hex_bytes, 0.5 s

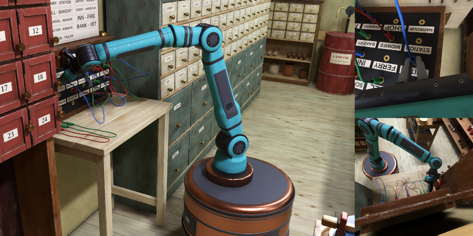R -485 471 1612, -60 61 51, -39 34 -86, 13. Camera 678, 1 36 93, 100 -4 0

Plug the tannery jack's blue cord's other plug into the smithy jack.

78A8058867FB7ED7F4FFF
